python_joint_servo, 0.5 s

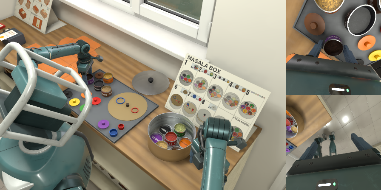R joints 115 49 -92 98 -71 105 -129, 442 -237 290, 0 0 -100, 0 -100 0, 110. L joints 60 92 -77 73 96 -74 -57, 326 655 37, 0 0 -100, -61 -79 0, 66. Torso joints 398. Base. Camera 86 -553 1035, 31 65 -69, 90 -43 0
right.servo_j([2.013, 0.860, -1.603, 1.715, -1.235, 1.825, -2.246])
right.gripper.move(0.110)
left.servo_j([1.046, 1.606, -1.336, 1.279, 1.675, -1.297, -0.999])
left.gripper.move(0.066)
torso.move(0.398)
base.move(0.000, 0.000, 0.000)

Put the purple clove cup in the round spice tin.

right.servo_j([2.013, 0.861, -1.603, 1.716, -1.234, 1.825, -2.246])
left.servo_j([1.055, 1.615, -1.321, 1.287, 1.669, -1.320, -0.996])
left.gripper.move(0.049)
